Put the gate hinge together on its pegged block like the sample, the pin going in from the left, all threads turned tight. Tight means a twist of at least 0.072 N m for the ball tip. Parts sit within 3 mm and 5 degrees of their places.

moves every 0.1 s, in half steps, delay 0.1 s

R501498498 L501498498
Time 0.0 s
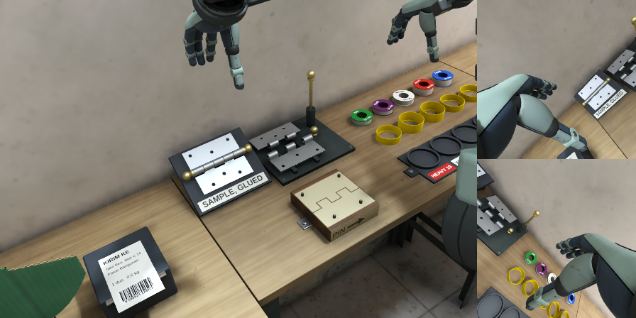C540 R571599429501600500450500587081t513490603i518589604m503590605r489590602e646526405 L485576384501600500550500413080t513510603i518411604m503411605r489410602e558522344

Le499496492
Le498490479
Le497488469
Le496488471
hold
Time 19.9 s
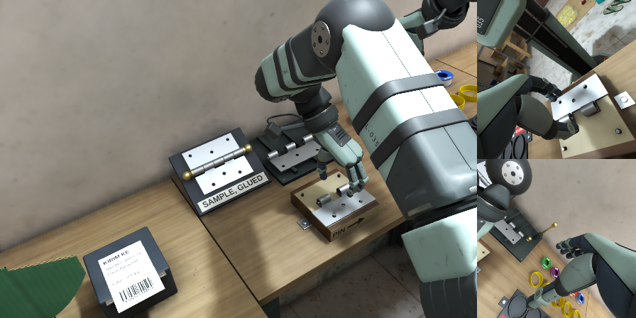C540 R560599411501600500450500587081t513490603i518589604m503590605r489590602e635526387 L529643392498600503424496564049t513491604i520429605m505430605r492466555e526555359

L488498535501428506500
L486498537500428507500
L486498537501428508500
L486498537503428507500
L485500536501428506500
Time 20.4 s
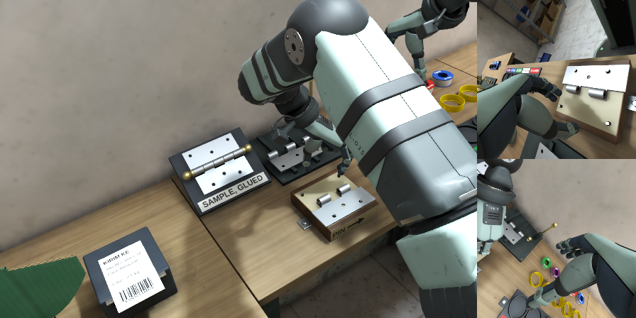C540 R560599411501600500450500587081t513490603i518589604m503590605r489590602e635526387 L525643403490600499400490500049t513491604i520429605m505430605r492466555e518553354

L485500536500428507500
L485498536500426507500
L486500537498428506500
L485500538497428505500
L484500540496428502500e503500502
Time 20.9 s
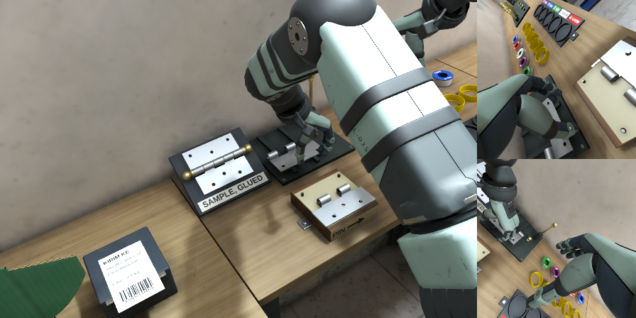C540 R560599411501600500450500587081t513490603i518589604m503590605r489590602e635526387 L520643413489599489425485436049t513491604i520429605m505430605r492466555e519549352

L484500540494428501500e505504506
L482502539493426503500e514508512
L484502537495426504500
L484502537495428504500
L485500538495430504500
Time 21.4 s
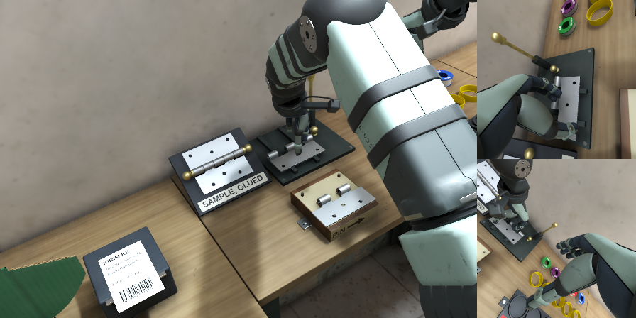C540 R560599411501600500450500587081t513490603i518589604m503590605r489590602e635526387 L516644424499598479485479403049t513491604i520429605m505430605r492466555e522549353

L484502537496430502500
L485506531497438500500
L487512525496448499500
L492512519497462500500
L496508512497472500500
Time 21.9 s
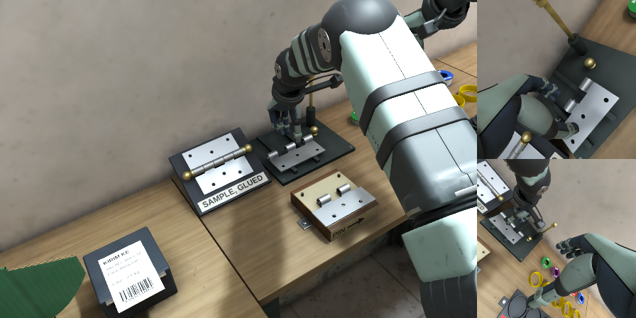C540 R560599411501600500450500587081t513490603i518589604m503590605r489590602e635526387 L512646434511597477540474412049t513491604i520429605m505430605r492466555e528556360

L497504505500484500500
hold
hold
hold
L500504497t500496500i500503500m500504500
L500510497t500493500i500507500m500507500
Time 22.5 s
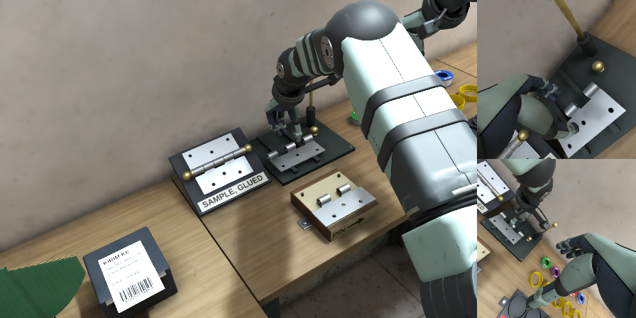C540 R560599411501600500450500587081t513490603i518589604m503590605r489590602e635526387 L511647435513597478549474417049t513491604i520429605m505430605r492466555e530559361

L500516497t500490500i500510500m500510500
L501518496t500496500i500505500m500505500
L502518497t500496500i500505500m500505500
L501518498t500497500i500504500m500503500
L500514497t500501500i500501500m500501500
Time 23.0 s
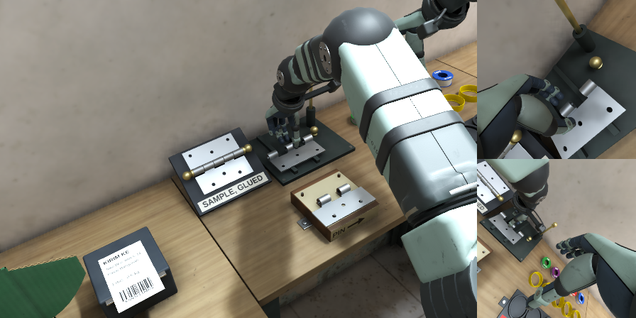C540 R560599411501600500450500587081t513490603i518589604m503590605r489590602e635526387 L511651435513597478549474417032t513483605i520438606m505439605r492466555e529562362

L500508497t500495499i500503499m500503499
L500504497t500499500i500501500m500501500
Lt500497500i500502500m500502500
Lt500492498i500505499m500504499r500500498
Lt500499500i500501500m500501500r500500501
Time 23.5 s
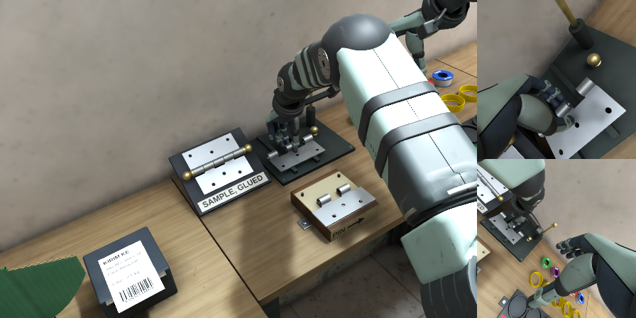C540 R560599411501600500450500587081t513490603i518589604m503590605r489590602e635526387 L511654435513597478549474417025t513480604i520442605m505442605r492466555e529564363

Li500501500m500501500r500500501
L502498497t500499501i500503501m500503501
Lm500504500
Lt500496500i500505500m500505500
Lt500496500i500506500m500505500
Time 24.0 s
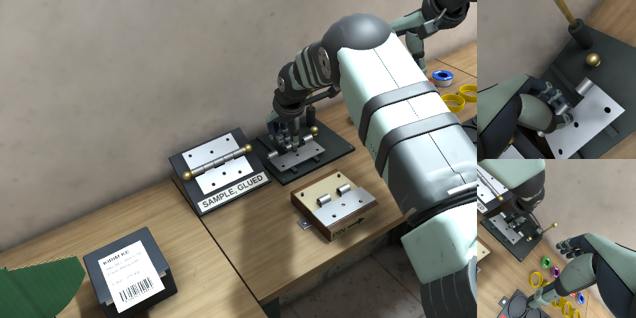C540 R560599411501600500450500587081t513490603i518589604m503590605r489590602e635526387 L511654435513597478549474417016t513475604i520447606m505447605r492466556e529564363

Lt500496500i500506500m500499500
Lt500497499i500503499m500502499
Lt501488496i499506497m500506497r500500498
Lt502479492i498510496m499510496
Lt502477490i498512495m499510495r500500497
Lm499511495
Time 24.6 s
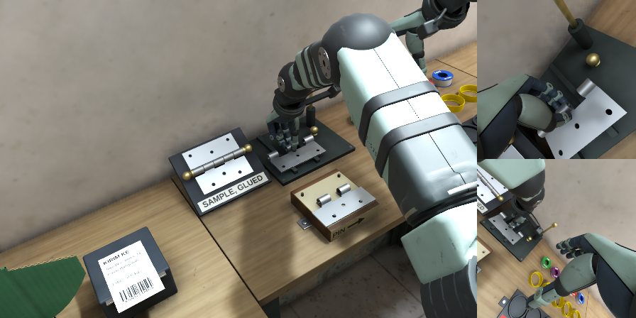C540 R560599411501600500450500587081t513490603i518589604m503590605r489590602e635526387 L511654435513597478549474417010t513472604i520450606m505450605r492466554e529564363

Li497513495r500500498
Lt502478491r500500498
Lr500500498
hold
Lt503478491r500500498
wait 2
Lr500499498
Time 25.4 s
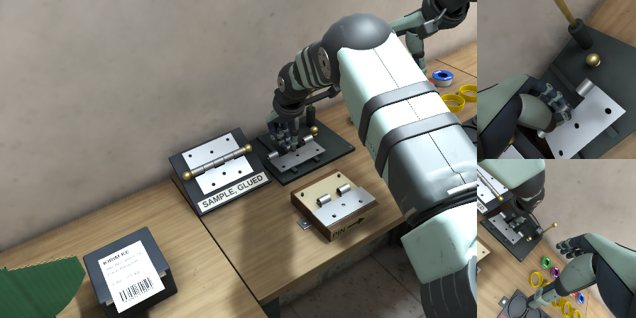C540 R560599411501600500450500587081t513490603i518589604m503590605r489590602e635526387 L511654435513597478549474417009t513472604i519450606m505450605r492466549e529564363

Le481512499
Le471514497
Le472516498
Lr500499499e476520500
Le476526500
